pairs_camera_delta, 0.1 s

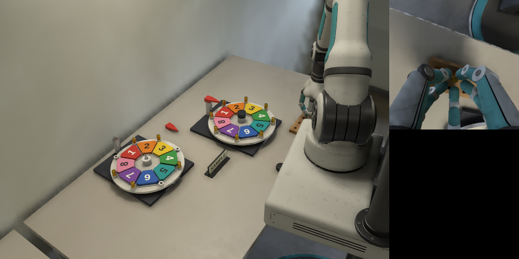R 436 -58 1383, 7 77 63, -95 25 -20, 21, tips 0 -18 146, 17 -5 147, 11 15 147, -11 15 147, -17 -6 146. Base. Camera 912, -7 -77 -63

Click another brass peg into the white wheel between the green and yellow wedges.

position x=+0 y=+8 z=+6 rotation rx=+0.2 ry=+0.1 rz=-0.1 grip=-1 thumb thumb_x=+0 thumb_y=+0 thumb_z=+0 index index_x=+0 index_y=+0 index_z=+0 middle middle_x=+0 middle_y=+0 middle_z=+0 ring ring_x=+0 ring_y=+0 ring_z=+0 little little_x=+0 little_y=+0 little_z=+0 | base forward=+0 left=+0 turn_left=+0.0
